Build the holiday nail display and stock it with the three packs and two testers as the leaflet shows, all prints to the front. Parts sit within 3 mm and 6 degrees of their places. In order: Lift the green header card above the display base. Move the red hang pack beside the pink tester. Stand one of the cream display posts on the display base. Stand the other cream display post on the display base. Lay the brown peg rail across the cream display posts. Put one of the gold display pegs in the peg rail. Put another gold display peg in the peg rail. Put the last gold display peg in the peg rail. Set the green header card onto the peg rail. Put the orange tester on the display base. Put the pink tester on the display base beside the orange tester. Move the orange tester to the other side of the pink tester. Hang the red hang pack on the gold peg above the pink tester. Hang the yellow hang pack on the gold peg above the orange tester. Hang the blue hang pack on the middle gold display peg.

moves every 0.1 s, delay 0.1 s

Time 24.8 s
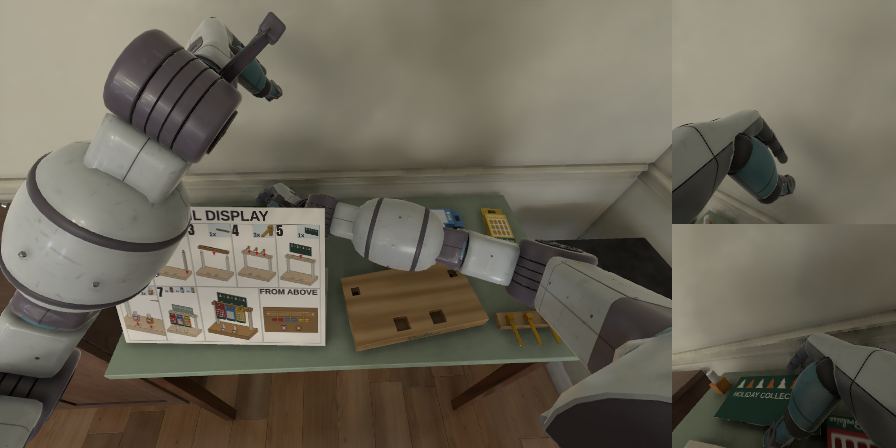C550 R447656390422563499498500600069t520497653i521619654m508554593e596617319 L473554372536564568561538431011t522464653i524420654m509445593e395608273

Rt501500500
R500501500
R501505500e500499501
R502508499
hold
R500502500
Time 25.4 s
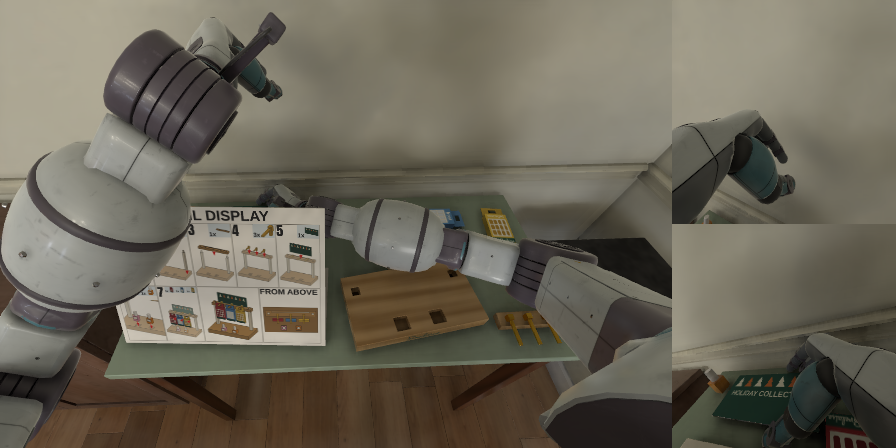C550 R448658389422563499498500600069t521497654i521619654m508554593e596617318 L473554372536564568561538431011t522464653i524420654m509445593e395608273

hold
R500501500
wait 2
Rt500502500i500496500
Rt500504500i500494500
hold
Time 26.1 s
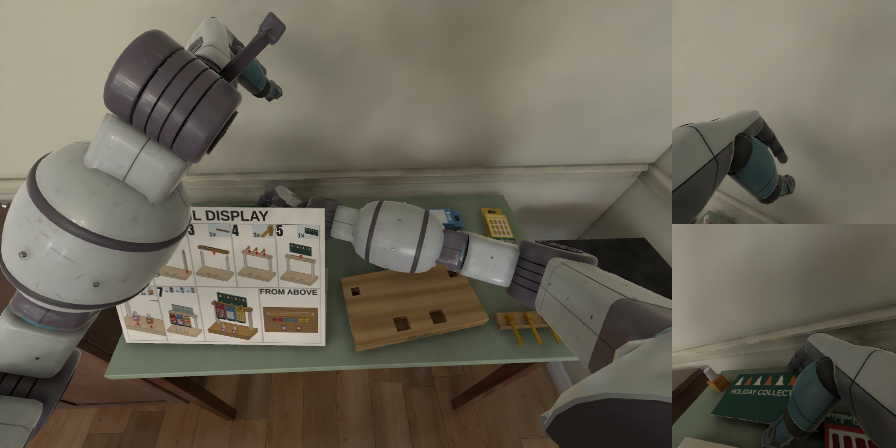C550 R448658389422563499498500600068t521497654i521618654m508554593e596617318 L473554372536564568561538431011t522464653i524420654m509445593e395608273

Rt500503500i500495500
Rt500499500i500498500
Rt500504501i500494501m500500498
Rt500510501i501491501m500499496
Rt500513501i501489501
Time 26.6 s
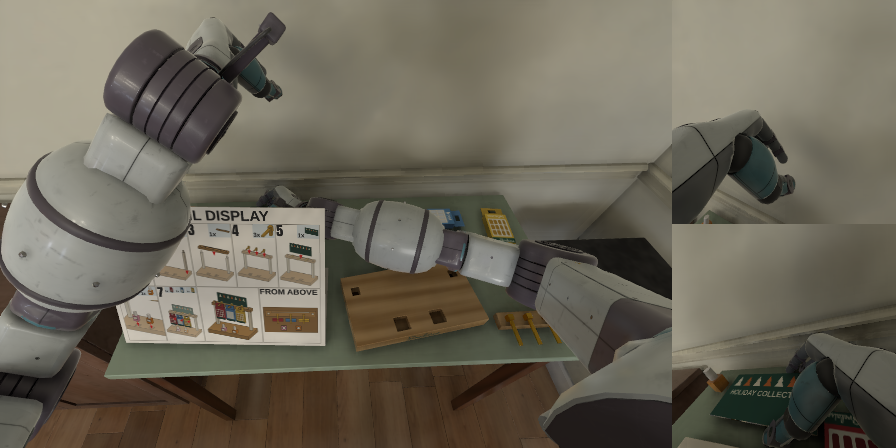C550 R448658389422563499498500600063t521499654i521612654m508554593e596617318 L473554372536564568561538431011t522464653i524420654m509445593e395608273

R502493499m500500496
R504482497i501489501m500500496
R512471496501500500500m500500496
R523467495m500500496e527479503
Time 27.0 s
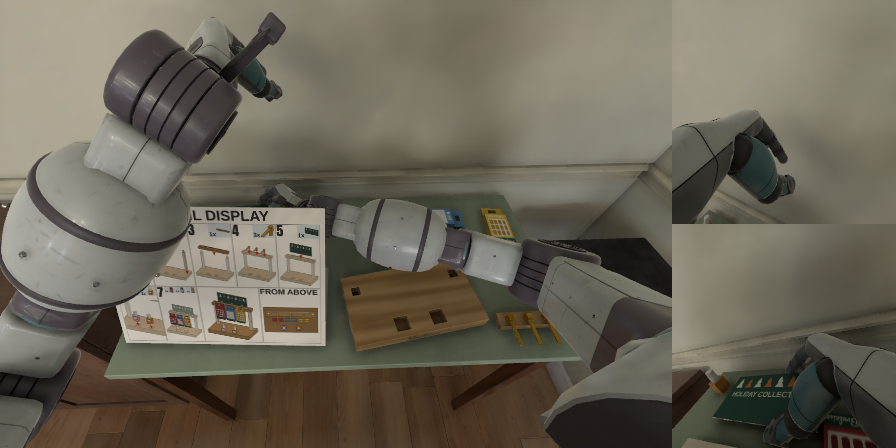C550 R449655389422563499498500600061t521501654i521612655m508554587e597616318 L473554372537564567561538431011t522464653i524420654m509445593e395608273

R534467495502499500500e537474501
R542470497503498500500m500500496e543472497
R547474497503498499500e546471493
R548473498504499499500m500500497e546467490
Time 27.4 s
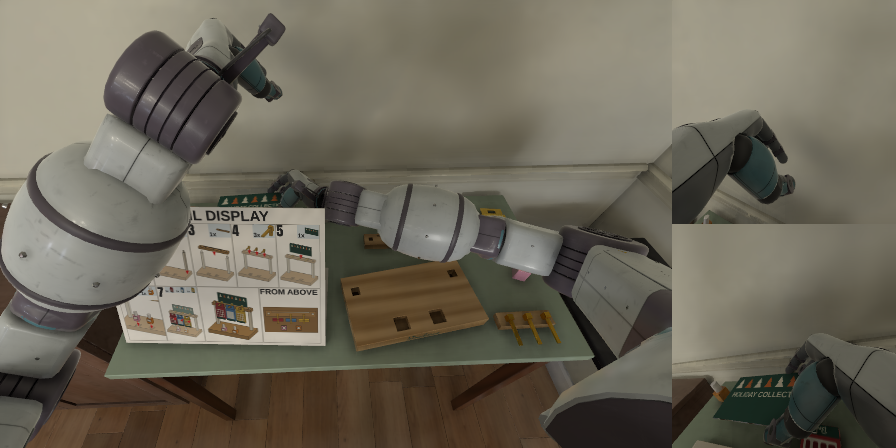C550 R462641387422563501498497600061t521502654i522612655m508554583e612607318 L473554372537564567561538431011t522464653i524420654m509445593e395608273

R548474497505498500500m500501498e546466487
R548475496507498499500e545466484
R549477496509497498500t501511500m500502498
R549475497512497498500
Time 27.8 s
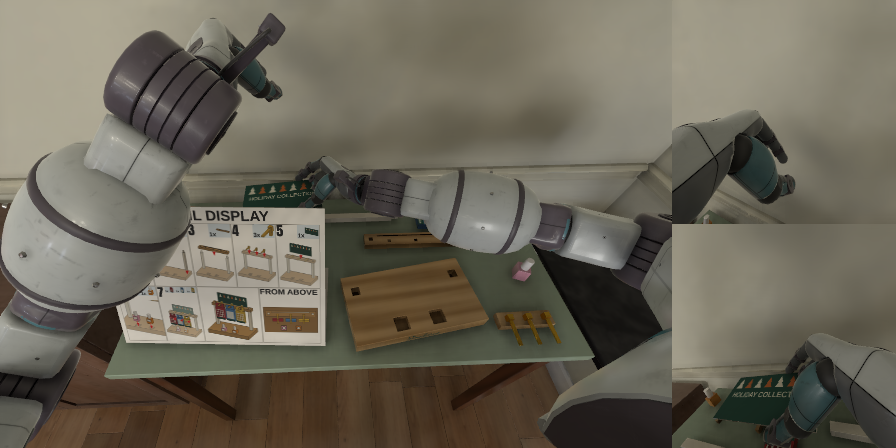C550 R483630386423564504496489599061t521502654i522612655m508555580e631593312 L473554372537564567561538431011t522464653i524420654m509445593e395608273

R549478495515497498500
R547480494517497498500e537470470
R541483495517497498500e531471473 L503501499499501500500
R533487496514497498500e524479476 L509503498496503499500
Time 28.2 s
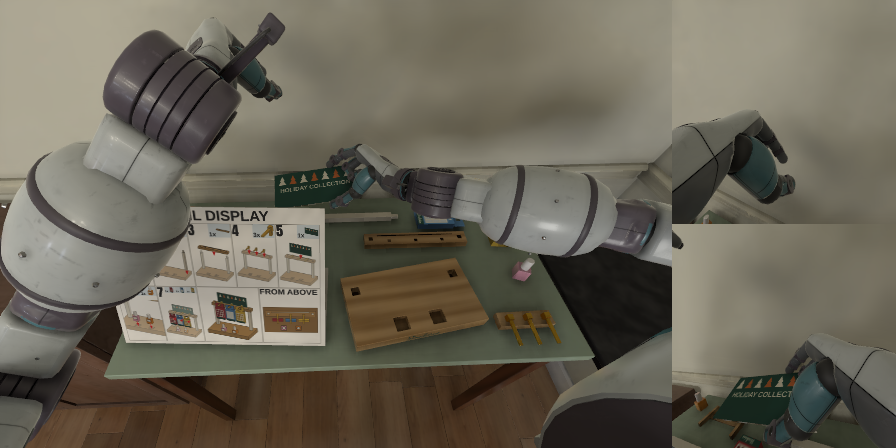C550 R503620384425565515492468594062t522502653i522612655m508556578e648580301 L473554372537564567561538431011t522464653i524420654m509445593e395608273

R527490496512497498500 L513505497494504498500
R524492496511498498500 L515505497493504497500
R521491496511498499500 L516504497493504497500
R518492495510498499500 L516505496493505498500
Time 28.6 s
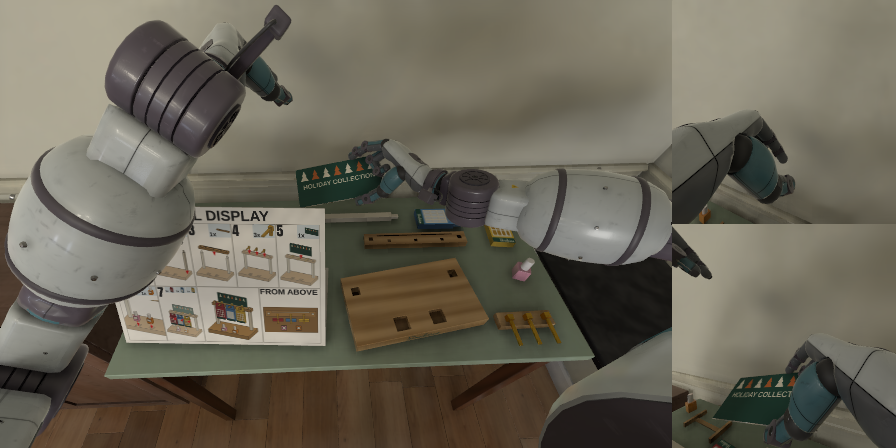C550 R516615383427564525486451586062t522502653i522612655m508556578e657572291 L478556370542568561558531425011t522464653i524420654m509445593e398608275

R517492495509498499500 L517505496493505498500
R517491495509499499500e509502479 L516505497493505497500
R517492494509498499500e508506476 L516505497493505497500e506496508
R516492493509498499500e506515472 L517505496493505497500e499490508
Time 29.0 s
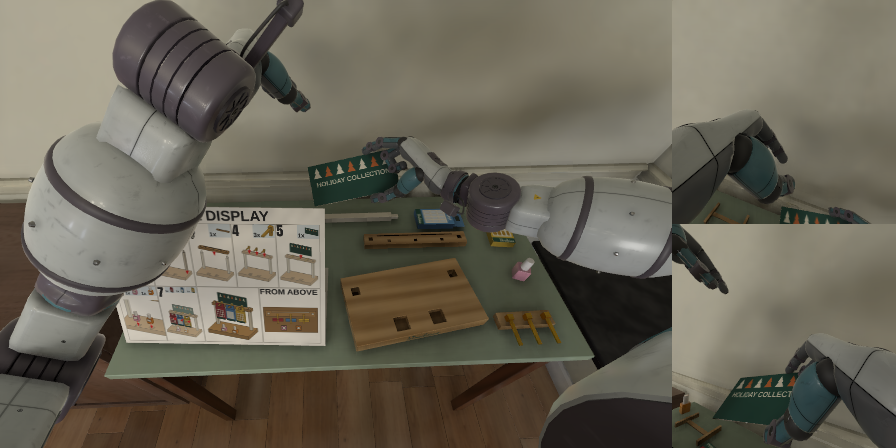C550 R524611381428561532483439578062t522502653i522612655m508556578e661571283 L485559368548572550554521418011t522464653i524420654m509445593e402608278

R516491493509499499500e504526466 L517504496493505497500e495485508
R518489491510499498500e500536458 L518506496492506497500e493483508
R520486488512498498500e496544450 L520506496491507497500e493480510
R521484485513498498500 L522507495490507497500e498484510
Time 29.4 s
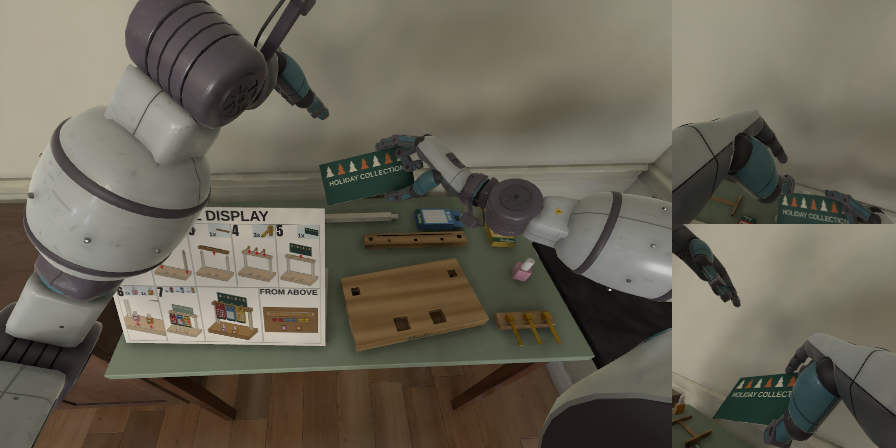C550 R531607377429558539479430568062t522502653i522612655m508556578e663580269 L493561366555574539548510413011t522464653i524420654m509445593e401603282

R521484482513498498500 L524508495489507496500e501486510
R520482479513498498500e472562441 L526509495488508495500e498482511
R520481476514497498500e471551446 L527509495488509495500e495478511
R520480474514497498500t502511501i500489500e470543451 L529510494487509495500e500481512
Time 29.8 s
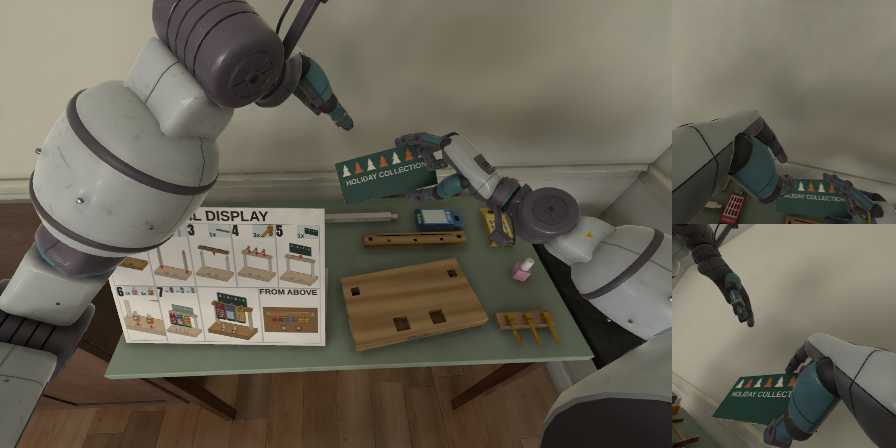C550 R540599370430553547474419553062t522502653i522612655m508556578e656602245 L504565363563575520538493408011t522464653i524420654m509445593e400595286

R519481474513497498500 L532512494487509495500e502481512
R518485476511498499500 L534515494487509495500e506487511
R516487479510498499500 L531516495490508496500e513498509
R513490481508498499500 L525518496494504498500e515508505
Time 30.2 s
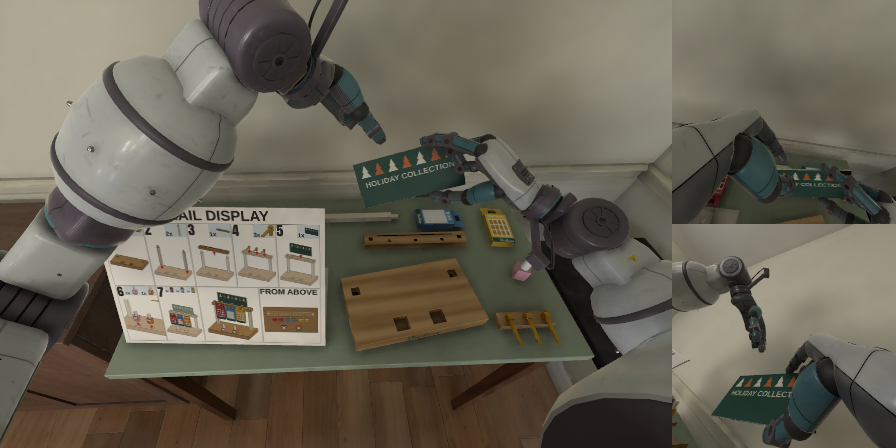C550 R549591360430546555470411535062t523501653i521611655m508556578e644618225 L518570360569572498525473407011t522464653i524420654m509445593e401588291

R510492485506498500500 L518516498498501499500e511509501
R505495492504498500500t499512501 L509508499
hold
hold
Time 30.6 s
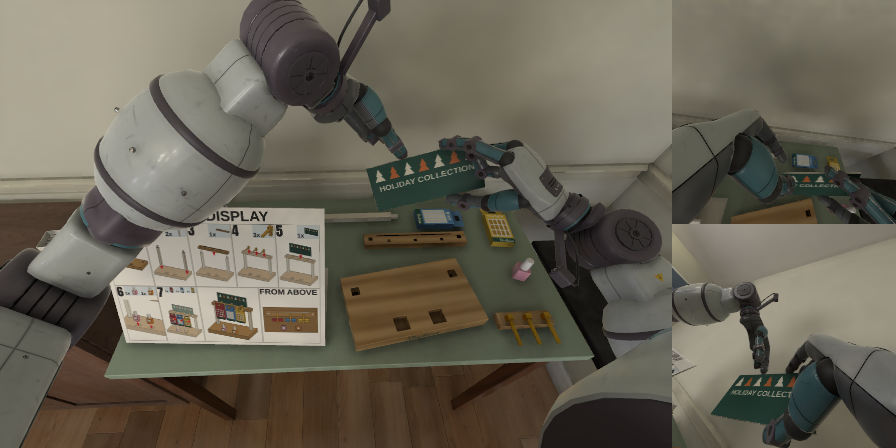C550 R553588353429541558468409526062t523501653i521611655m508556578e636625217 L526576358570571491521468408011t522464653i524420654m509445593e406591293

R499499501
hold
hold
hold
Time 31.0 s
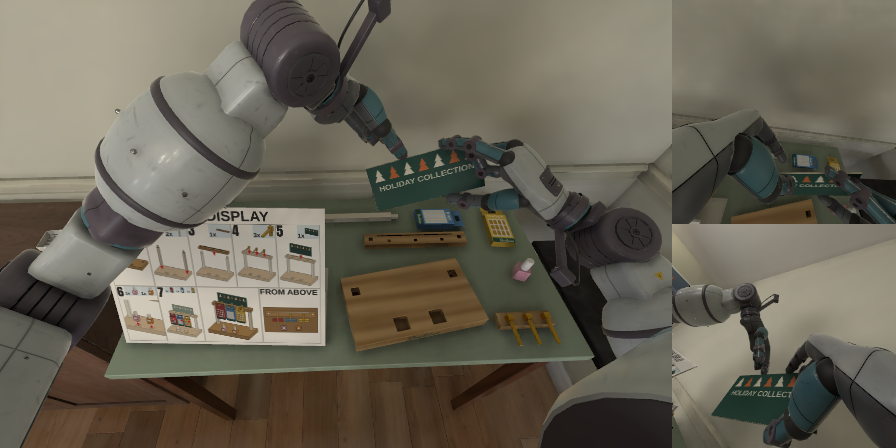C550 R553588353429541557468409525062t522501653i521612655m508556578e636625218 L526576358570571491521468408011t522464653i524420654m509445593e406591292

L507507500500501500500
L513513500500502501500
L515515499
L513512499
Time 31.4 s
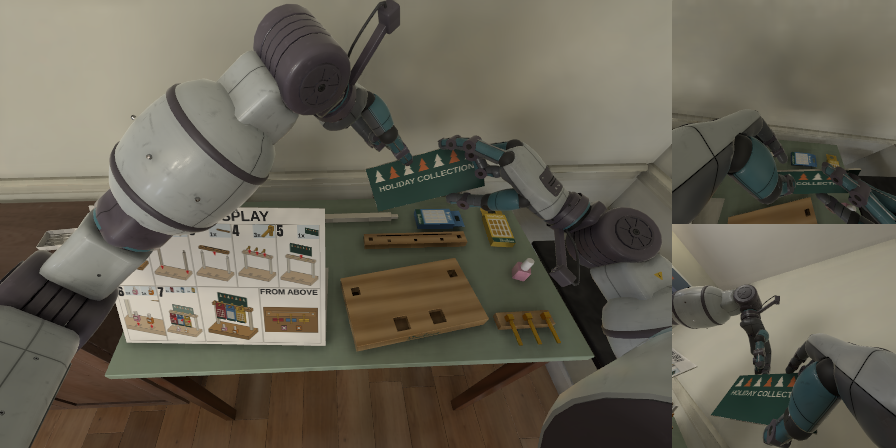C550 R553588353429541557468409525062t522501653i521612655m508556578e636625218 L529580358569571490519468407011t522464653i524420654m509445593e408592293

L511511498501500500500
L509510498
L505506498
hold
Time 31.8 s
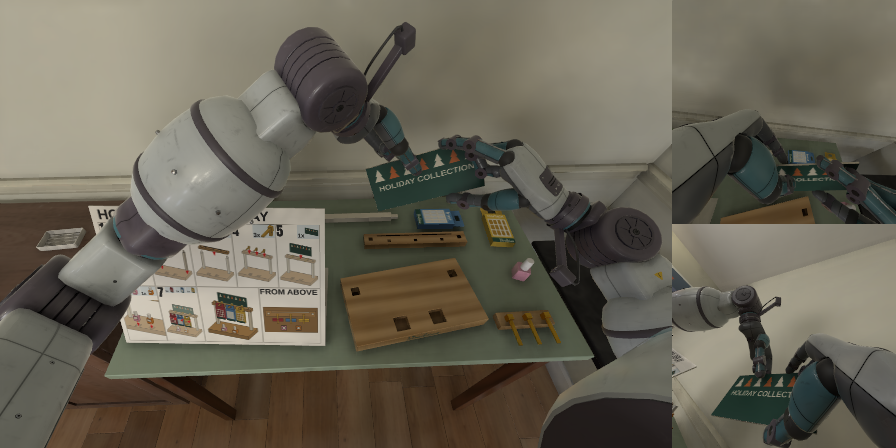C550 R553587353429541557468409525062t522501653i521612655m508556578e636625218 L533584357569571490519469407011t522464653i524420654m509445593e411595293

L500500500
hold
Lt500498500
Lt500494500i500503500
hold
Lt500495500i500503500
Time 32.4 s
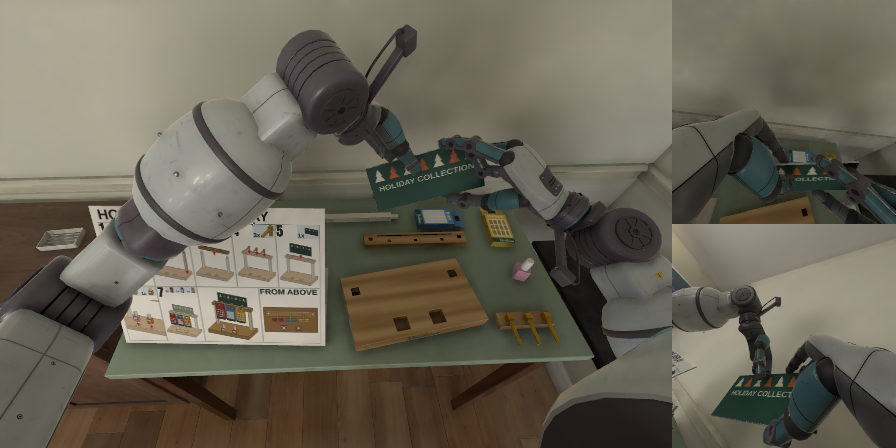C550 R553588353429541557468409525062t522501653i521612655m508556578e636625218 L534584357569571490519469407007t522461653i524421655m509445593e411595293

Lt500496500i500503500
Lt500496500i500503500
Lt499496500i500504500
Rt499512501i501489501 Lt499496500i500504500
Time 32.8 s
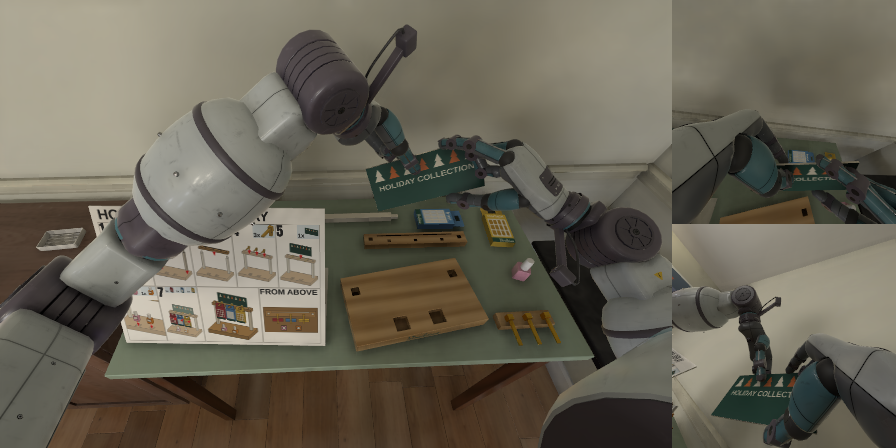C550 R553588353429541557468409525062t522501653i521612655m508556578e636625218 L534584357569571490519469407000t522456653i524425655m509445593e411595293

Lt500496500
Lt500496500i500504500
Lt500496500i500504500
Li500504500
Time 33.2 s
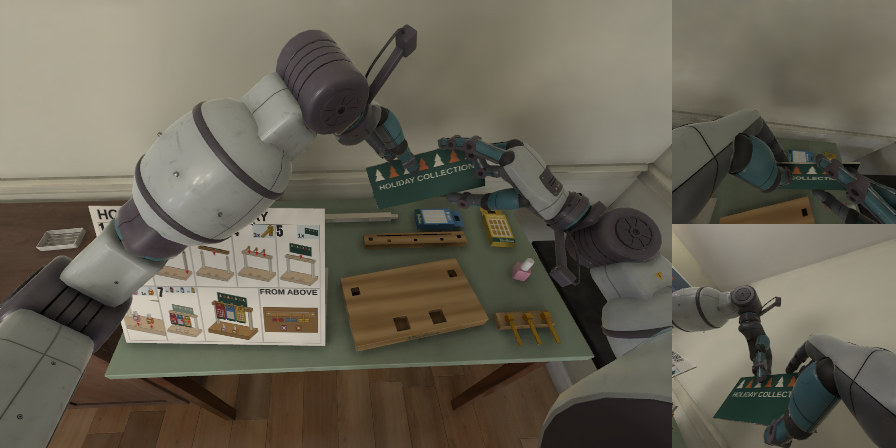C550 R553588353429541557468409525062t521502654i521612655m508556578e636625218 L534584357569571490519469407000t521451653i524429655m509445593e411595293

Lt500498499i500501499
Lt501494498i501505498m500500498
Lt501489496i501509496m500501496
Lt501489496i502511496
Lm500500496
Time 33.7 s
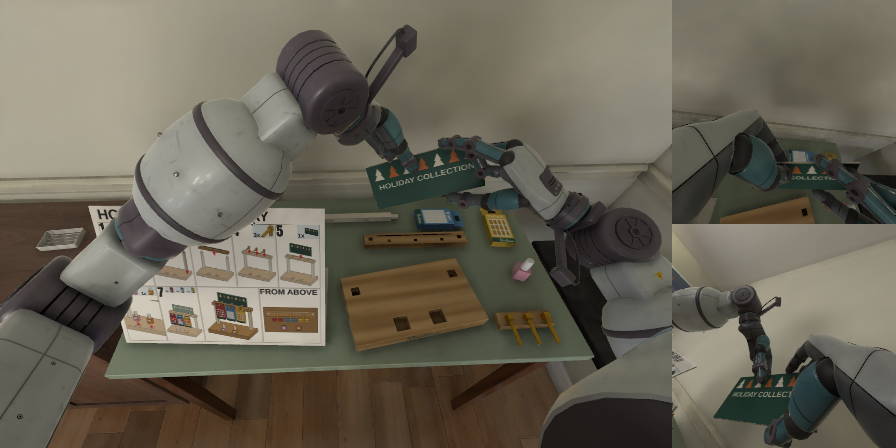C550 R553587353429541557468409525062t521502654i521612655m508556578e636625218 L534584357569571490519469407000t521449653i525431654m509446590e411595293

Lm500500496
Lm500500496
Lm500500496
hold
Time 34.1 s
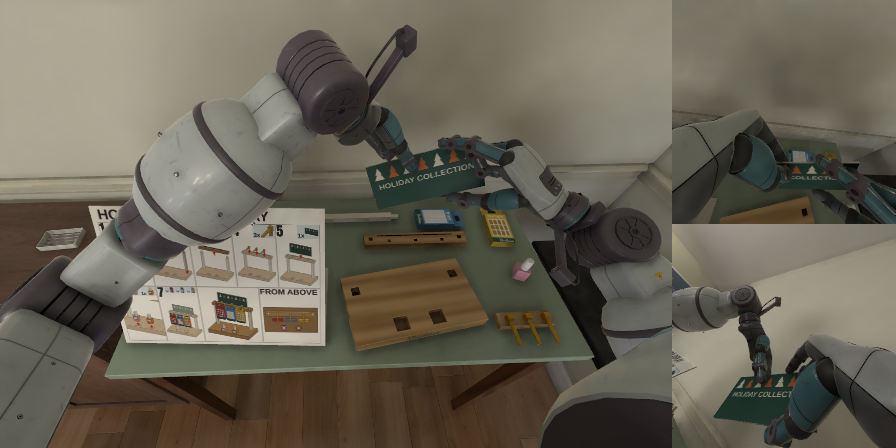C550 R553587353429541557468409525062t521502654i521612655m508556578e636625218 L534584357569571490519469407000t521449653i525431654m509446585e411595293

Rt501508501i501491501 Lm500500496
Rt500503500i500497500
Rt500499500i500501500 Lm500500497
Lt502490497m500499498
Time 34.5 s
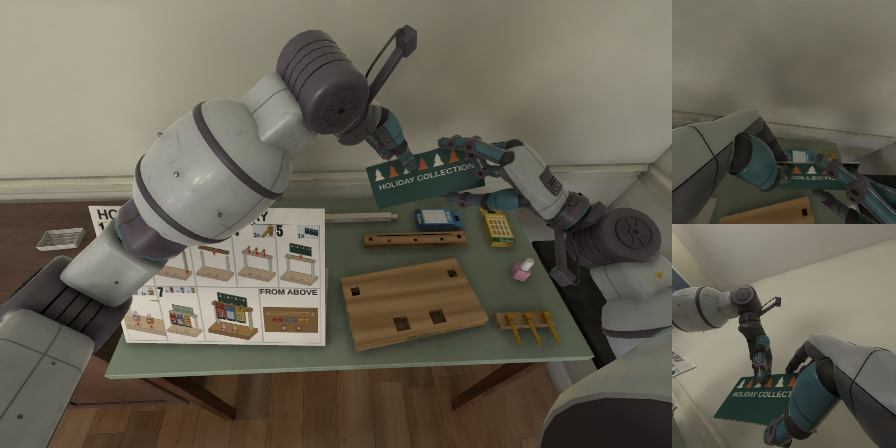C550 R553587353429541557468409525063t521501654i521613655m508556578e636625218 L534584357569571490519469407000t521449653i525431654m509446581e411595293

Rt500499500
Rt500499500i500501500
Rt500497500i500503500
Rt500493500i500508500m500499504
Ri500508500m500498509
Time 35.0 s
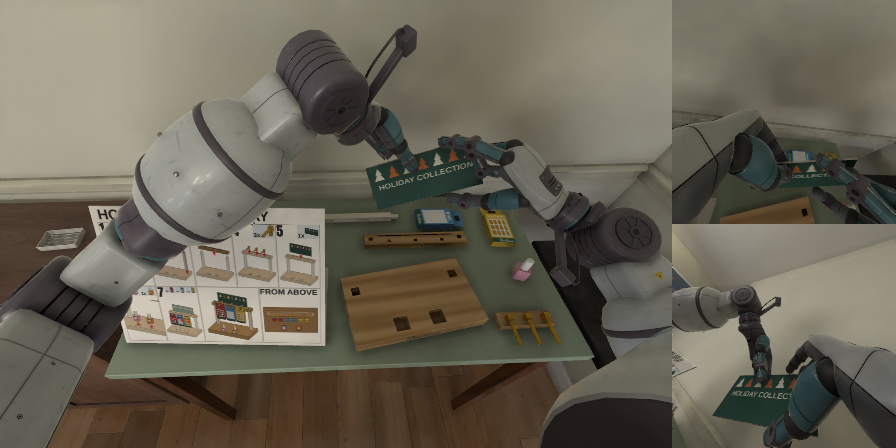C550 R553588353429541557468409525066t521499653i521615655m508556578e636625218 L534584357569571490519469407000t522449653i525431654m509445579e411595293

Rm500498509
Rm500499509
Rm500500506
hold
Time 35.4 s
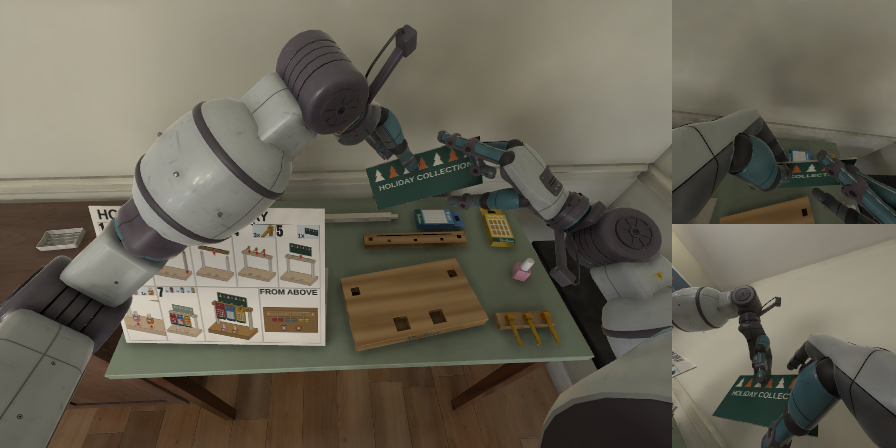C550 R553587353429541557468409525075t521493653i521623655m508554588e636625218 L534584357569571490519469407000t522449653i525431654m509445579e411595293

Rm500501502
R501499498
R507495490
R514490481
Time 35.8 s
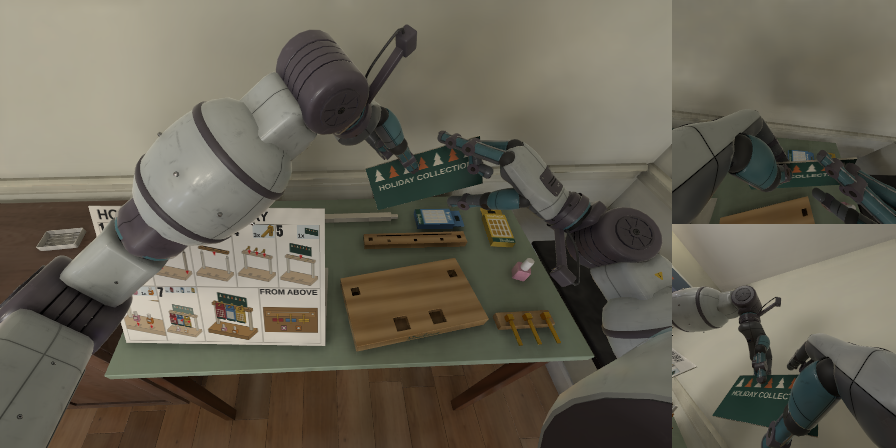C550 R553587353429541557468409525076t521493653i521623655m508555592e636625217 L534584357569571490519469407000t522449653i525431654m509445579e411595292

R520486473
R522486471499501501500 L498498499
R517493477495502503500 L487492497
R511502486491504505500 L474485494
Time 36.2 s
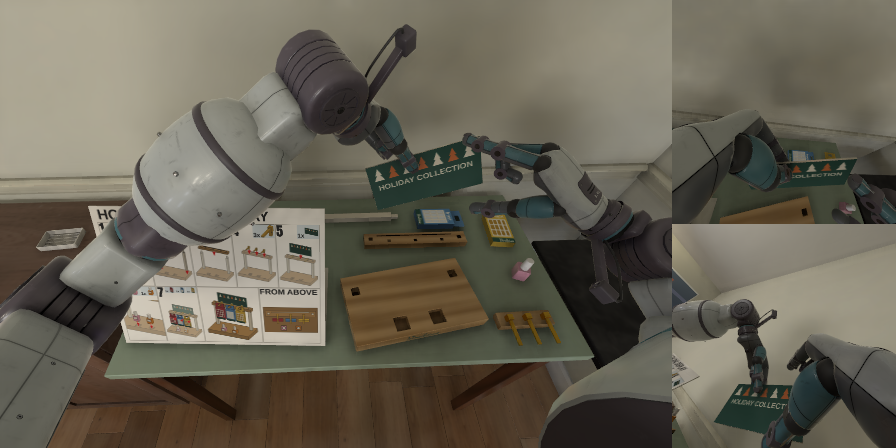C550 R561582343429541557468409526076t521493653i521623655m508555593e636621205 L533584357569571490519469407000t522449653i525431654m509445579e411595292

R504510494487505506500e508482478 L465478487e472490491
R500516499485506507500 L465476477
R495518504484507507500 L478480463
R492518509484507507500 L491489454
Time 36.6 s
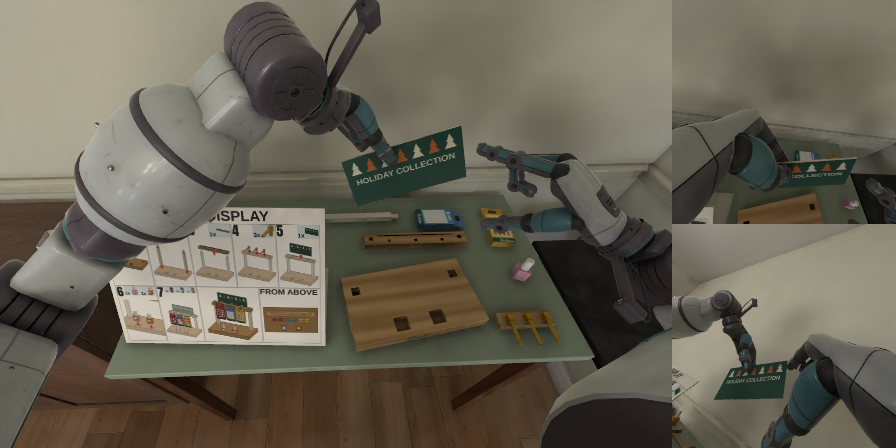C550 R564586339430545555478413544076t521493653i521623655m508555593e640613196 L521576351569571491520469407000t522449653i525431654m509445579e401592289

R486516516486506506500 L488498462501501500500
R480515522489506505500 L476503475502501500500
R474513526490505505500 L468505482502500500500e470505473
R472513527489505505500 L463507486502500500500
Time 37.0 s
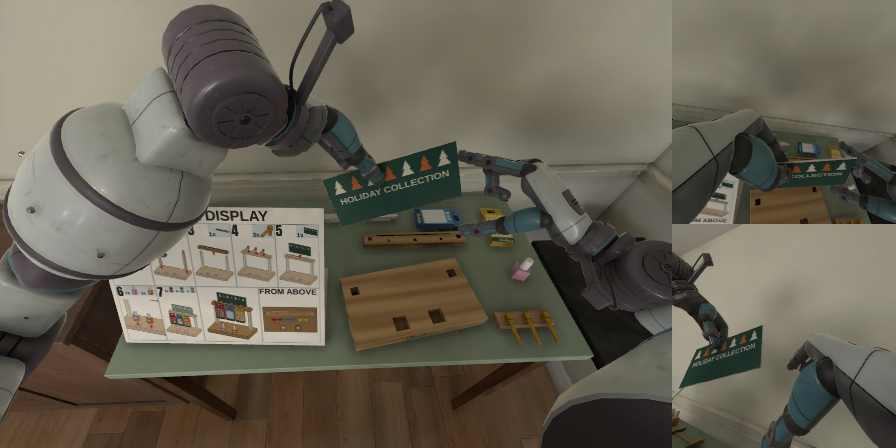C549 R558593345430550551491423563076t521493653i521623655m508555593e655596205 L513573336570571493520472406000t522449653i525431654m509445579e392594282

R473514527488506505500e528462571 L461507489502501499500
R472517528488506504500e516475573 L459508490502501499500
R470518531487506505500e508480579 L456509490503500500500
R469517532486506505500e503479581 L454510491503500500500
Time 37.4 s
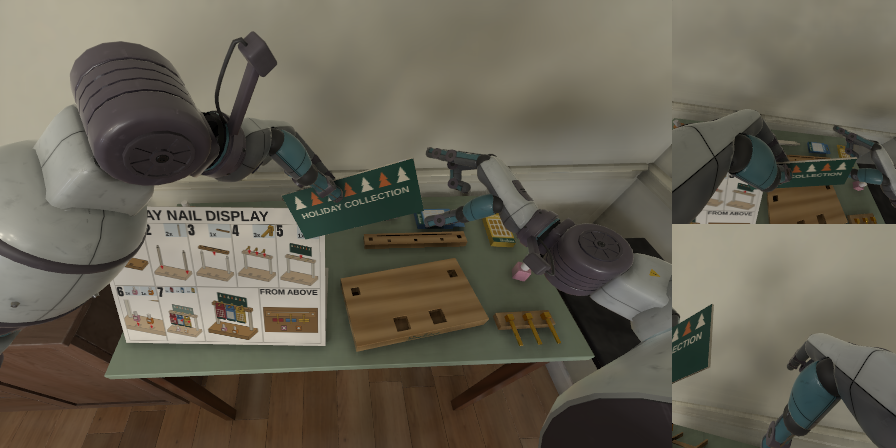C550 R546600357429552547502434575076t521493653i521623655m508555593e667582233 L497576331570571495519475405000t522449653i525431654m509445579e378597266

R474514526489505503500e498481568 L462508493502500499500
R481511520492504502500e496484551 L472506495502500499500
R485509516493503502500 L478505496
R485507515493503502500 L478504496502500500500
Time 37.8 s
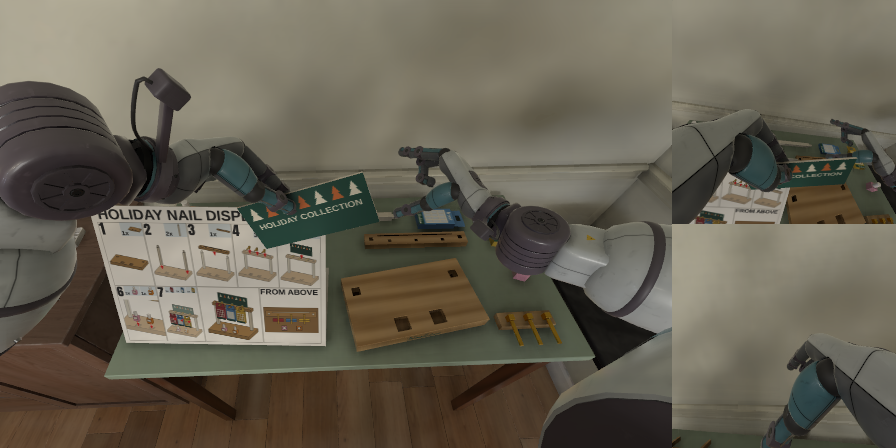C550 R536606368429556543511448585076t521493653i521623655m508555593e667575261 L481580328570571499520479404000t522449653i525431654m509445579e367598248

R485509515494503501500 L477505496
R484508515494501501500e490507525 L476505497501500499500
R484508514495500500500e487516519 L477505497501500499500
R484509514495500500500e486522515 L478505496502500500500
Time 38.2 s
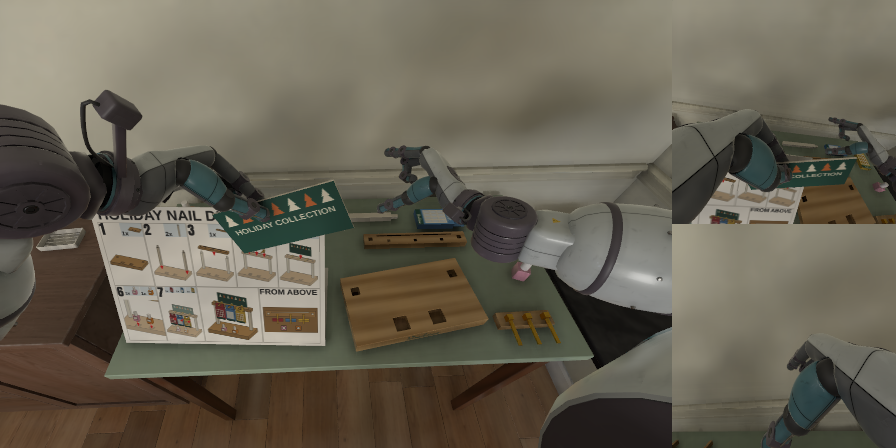C550 R529610374429557540515457589076t521493653i521623655m508555593e663575275 L471582326571571500519481404000t522449653i525431654m509445579e361598237

R484508514495500500500e485524513 L478504495502500500500
R479512514495497498500e482527515 L471507493502500500500
R472515516497493494500e478528521 L460509490504499499500
R469515514499489491500e479519525 L452511485505499499500
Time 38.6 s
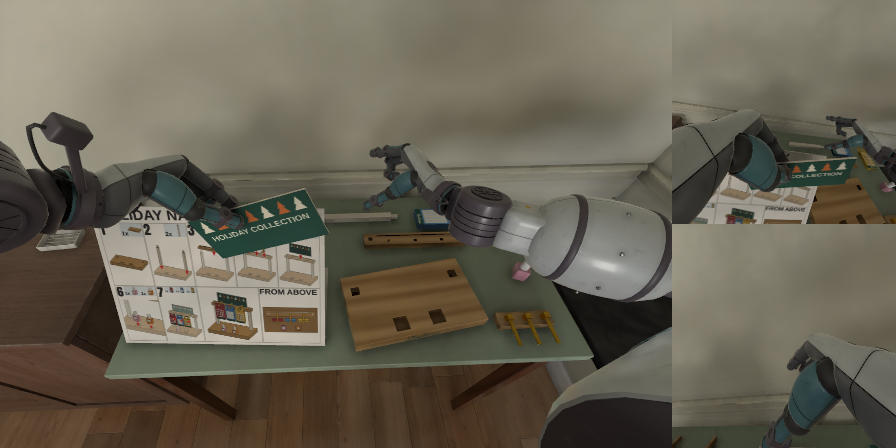C550 R521615380429561535514463592076t521493653i521623655m508555593e656585281 L460584324570571502520484403000t522449653i525431654m509445579e355596224

R473511508502487490500 L449511480505499499500
R479508502504486489500 L452510475506500499500e483466423
R485508499505486489500 L458511471507500499500e486457422
R486506499505486490500 L463510470507499499500
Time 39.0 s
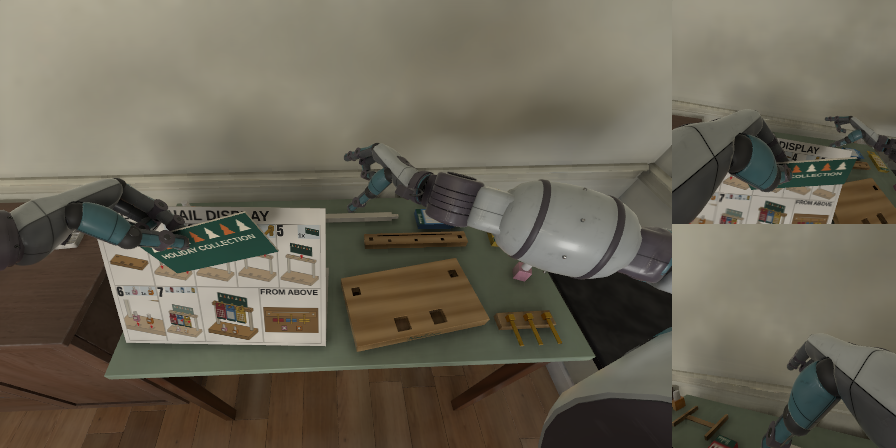C550 R510620384433570524492461592076t521493653i521623655m508555593e650588292 L440588317571570508520491402000t522449653i525431654m509445579e348587194

R485507499504486490500 L470509473505499499500
R484507500504486489500 L477506479504500499500
R483508500505485489500 L488503489
R484508500505485489500 L496501497
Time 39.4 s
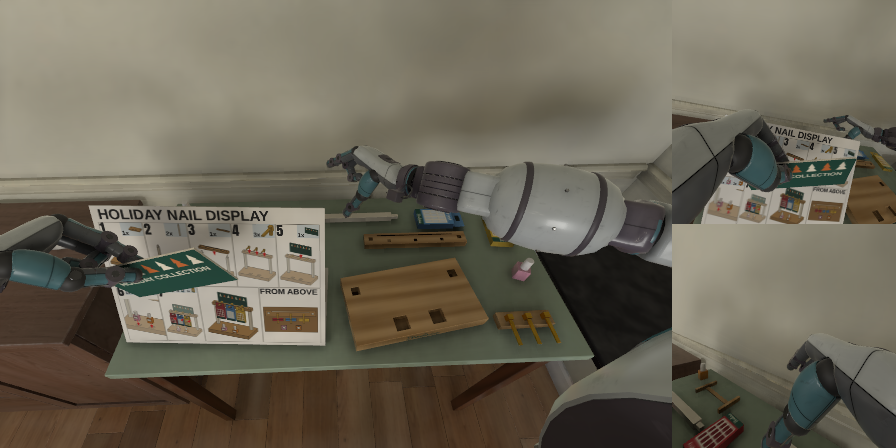C549 R504624383440579516467458585076t521493653i521623655m508555593e647581302 L427592306572568515521499402000t522449653i525431654m509445579e344564169

R484508499505485489500
R483508498505485489500 L500500501
R482507497505485489500
R483507498505485489500
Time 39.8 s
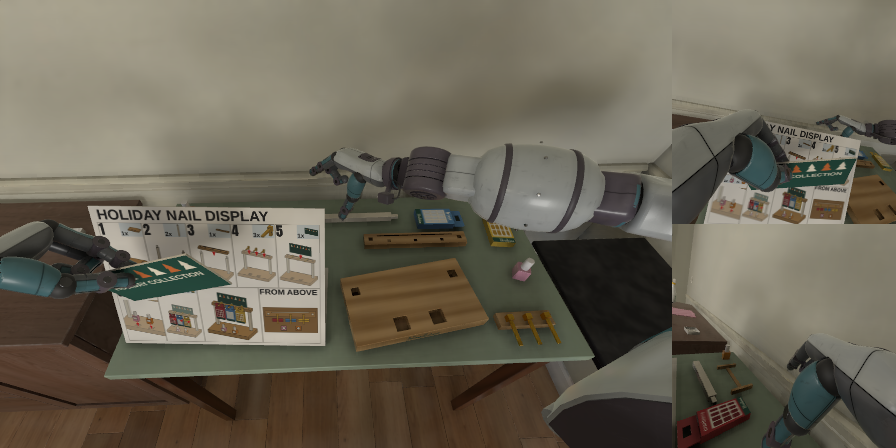C550 R497628382451586511443459571076t521493653i521623655m508555593e642574312 L426592305572568515521499402000t522449653i525431654m509445579e343562167

R483507498505485489500
R483508498505485488500
R482508498505485488500
R482508498505485489500
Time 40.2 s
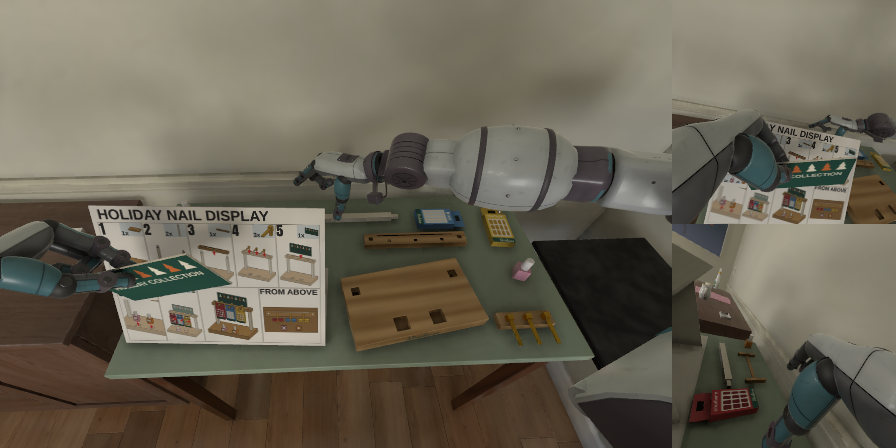C550 R490631382464593508423465553076t521493653i521623655m508555593e634569322 L426592305572568515521499402000t522449653i525431654m509445579e343562167

R482507497504485489500e476489523
R483507498505485489500
R482507498505485489500
R482509498505485489500
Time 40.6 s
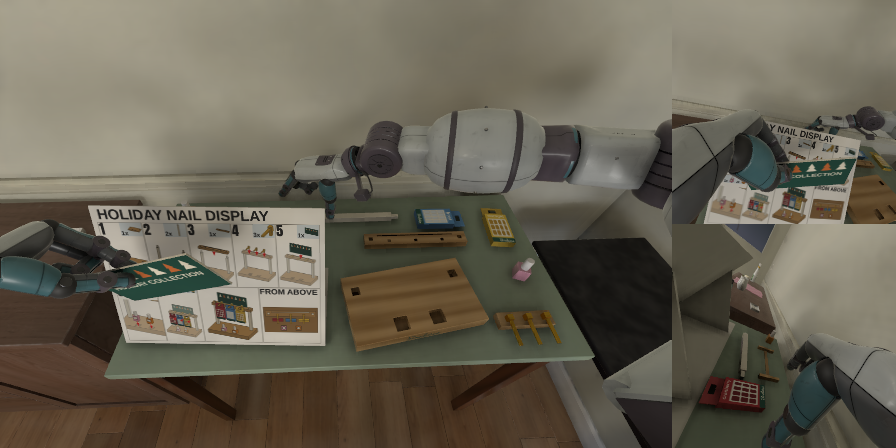C550 R483635381477597509409475532076t521493653i521623655m508555593e624565332 L426592305572568515521499402000t522449653i525431654m509445579e343562167

R482508497505485489500
R483510497505486489500
R483514495505487489500
R484520492504489491500
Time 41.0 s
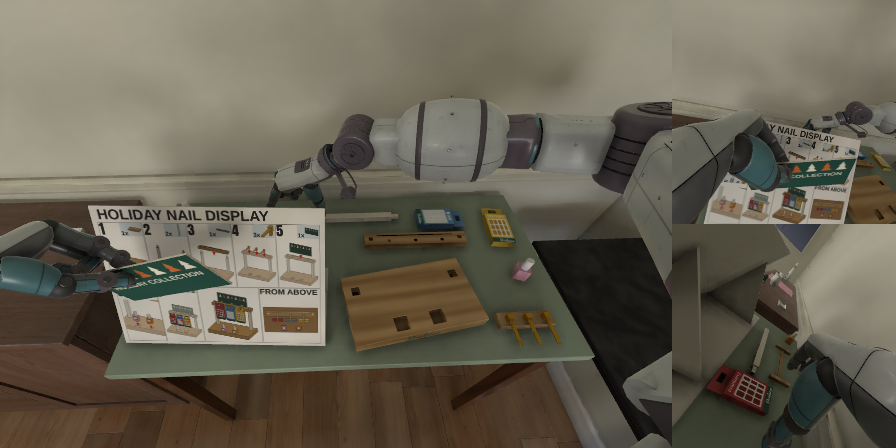C550 R476639380491599513401489510076t521493653i521623655m508555593e613564339 L426592305572568515521499402000t522449653i525431654m509445579e343562167

R488523491503494495500
R493521491501498498500e490507503
R497512494e496503501
hold
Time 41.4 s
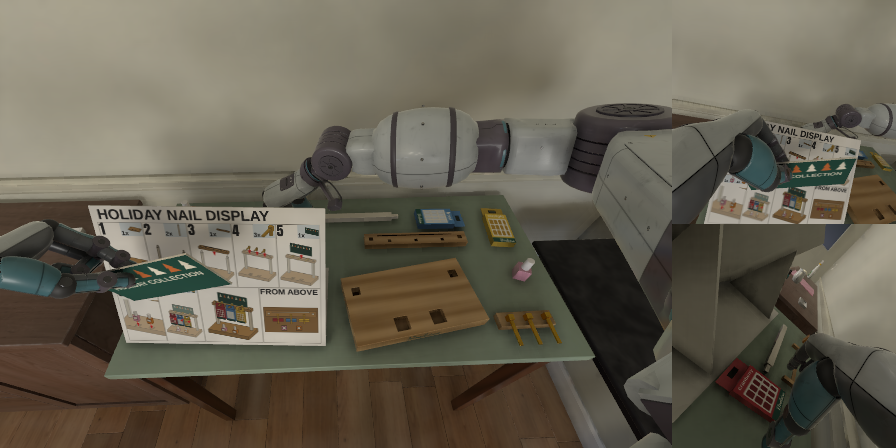C550 R471648376498599516400498499076t521493653i521623655m508555593e605567343 L426592305572568515521499402000t522449653i525431654m509445579e344562167

hold
hold
hold
R501507501501501500500t500501500i500499500
R502514502501502501500t500505500i500495500
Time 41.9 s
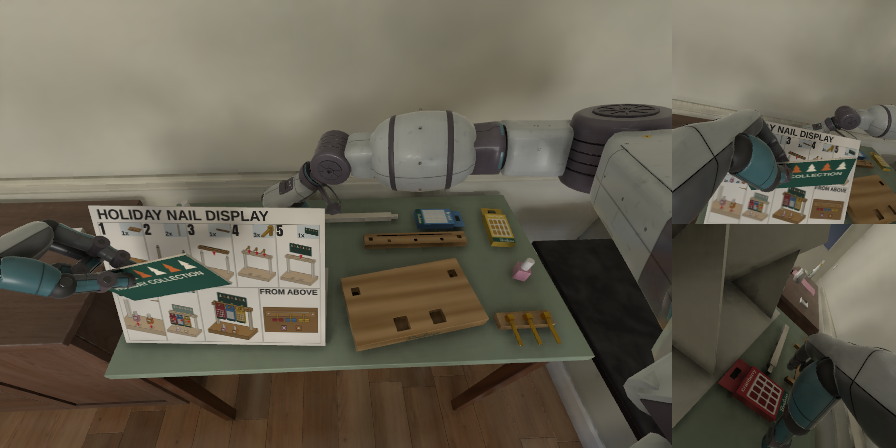C550 R471649376498599516400498499076t521493653i521623655m508555593e604567343 L426592305572568515521499402000t522449653i525431654m509445579e343562167

R502516501t500508500i500492500
R501513502t500510500i500491500
R500512501501500500500t500510500i500491500
R500510501t500501500i500499500
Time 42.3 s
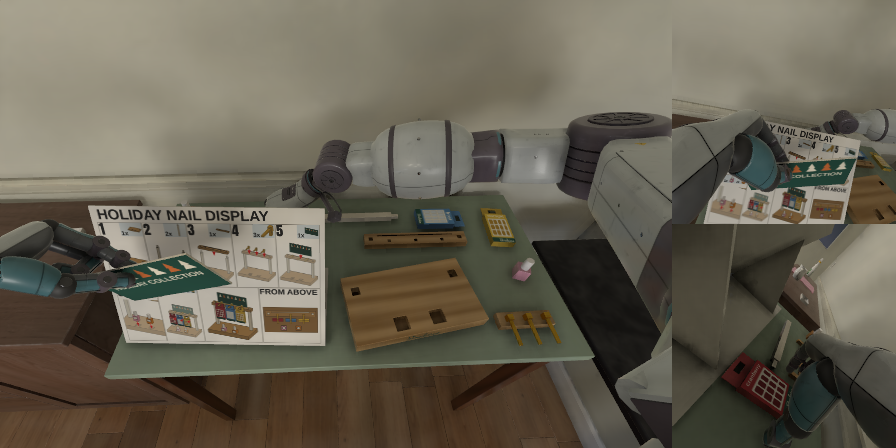C550 R471654377497598517400497501063t521501654i521614655m508555593e604570342 L426592305572568515521499402000t522449653i525431654m509445579e343562167

R500505500t500504500i500496500m500500498
Rt500501500i500500499m500500501
R500500500t500503500i500497500m500500501
Rt500503500i500498500
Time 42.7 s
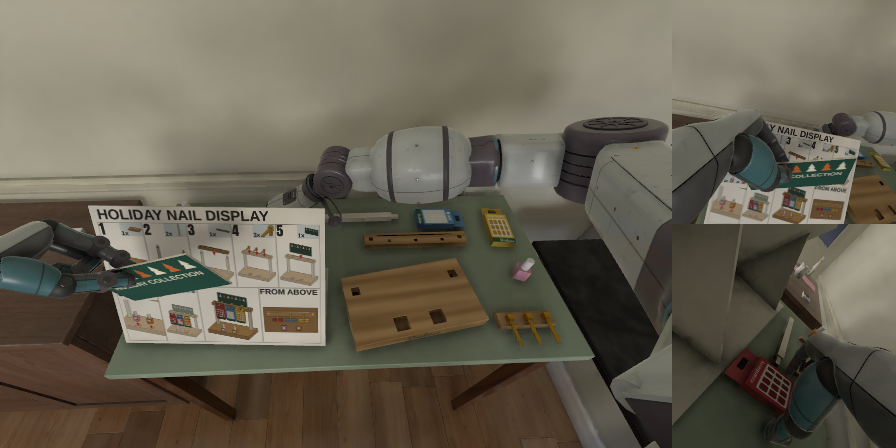C550 R472657377497598518400497501055t521506654i521609655m508555592e604572342 L426592305572568515521499402000t522449653i525431654m509445579e343562167

Rt500503500i500496500m500500499
Rt500498500i500501500m500499500
Rt500501500i500498500
Rt500503500i500495500
Rt500503500i500496500
Rt500503500i500496500m500501500
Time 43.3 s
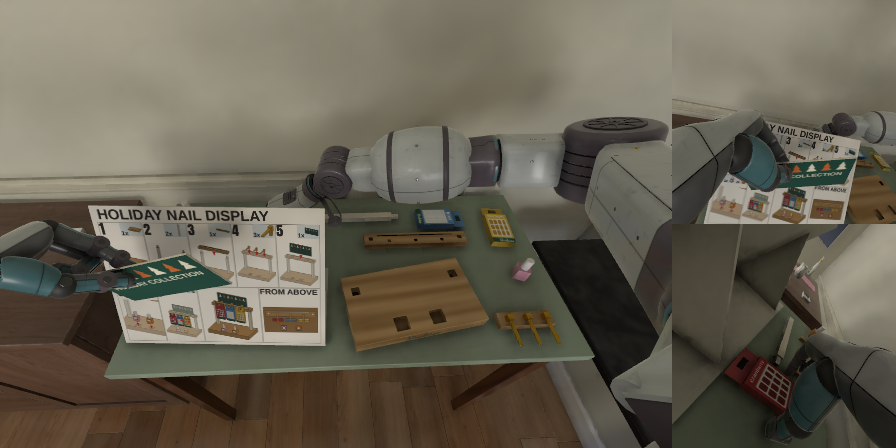C550 R472657377497598518400497501051t521509654i521605655m508554593e604572342 L426592305572568515521499402000t522449653i525431654m509445579e343562167

Rt500503500i500495500
hold
Rt500503500i500495500
Rt500504500i500495500 Li501509497m500499499
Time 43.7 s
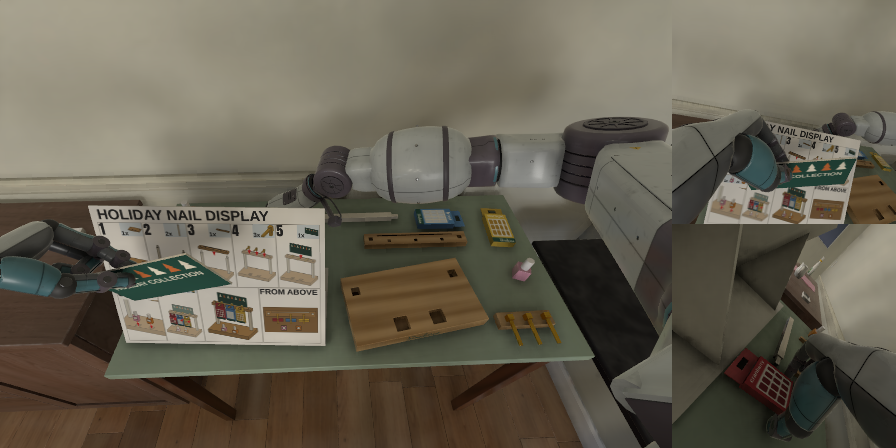C550 R472657377497598518400497500044t521512654i521599655m508555593e604572342 L426592305572568515521499402000t522449653i525431654m509445579e343562167

Ri500495500
Rt500504500i500495500
Rt500504500i500495500
Rt500504500i501494500
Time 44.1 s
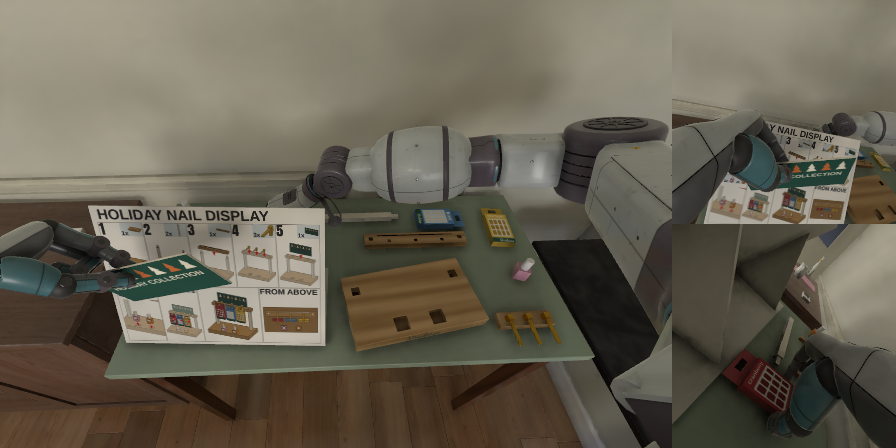C550 R472657377497598518400497501038t521516654i521594655m508555593e604572342 L426592305572568515521499402000t522449653i525431654m509444579e343562167

Rt500501500i500498500
Rt501506499i501494499m500500498
Rt501511499i501490498m500499496
Rt501512499i502489498
R500496500t500514498i501487498m500500496
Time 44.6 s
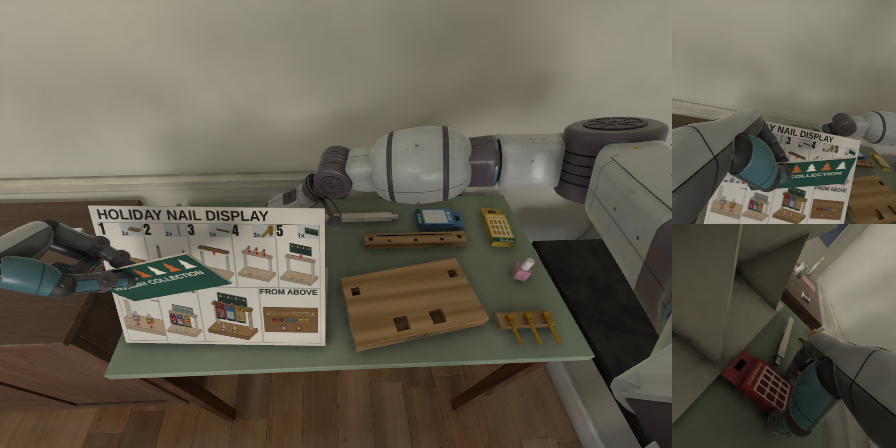C550 R472657377497598518400497501034t522518653i522591655m509554590e604572342 L426592305572568515521499402000t522449653i525431654m509444579e343562167

R500485500m500500496
R505475500i501488498m500500496e508485501
R519474501t501512499m500500496
R534480501499499500500
